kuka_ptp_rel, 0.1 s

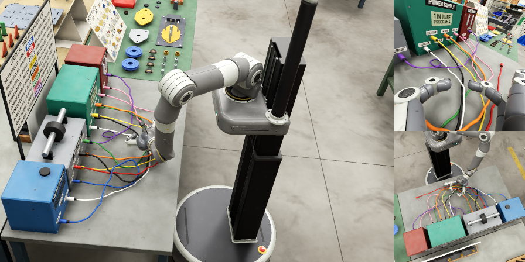R joints -42 71 -13 120 115 -60 103, 477 -69 99, 36 -83 -42, -86 -47 19, 32, tips 0 -29 158, 30 122 160, 0 27 160, -30 125 157. Torso joints 922. Base. Camera 465 1417 1490, -13 -73 -67, -99 8 9

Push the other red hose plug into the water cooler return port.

PTP_REL {A1 1.90, A2 0.13, A3 -0.76, A4 1.45, A5 -2.76, A6 1.98, A7 1.68}
